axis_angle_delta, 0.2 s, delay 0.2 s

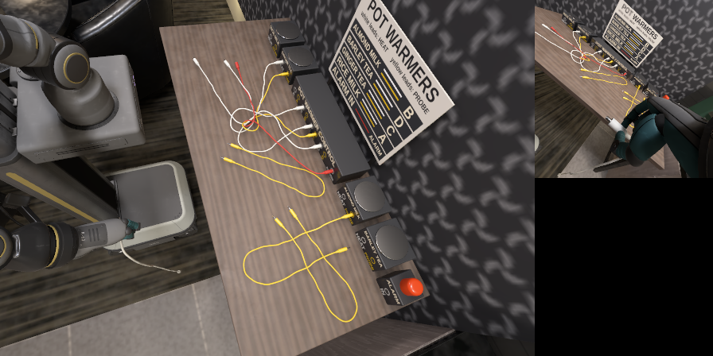R 126 -404 1047, 0 11 -99, 100 -2 0, 1, tips 15 29 90, 16 47 92, 6 38 52. Base. Camera 283 -566 1591, 26 34 -90, 94 -31 16

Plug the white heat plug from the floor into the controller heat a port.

position: 0.2 0.4 0.2; rotation: -0.71 0.70 0.00 0.6; gripper: 0.0; thumb: 0.2 1.5 -0.8; index: 0.4 -1.7 -1.3; middle: 0.0 0.0 0.0
base: 4.4 7.0 0.1
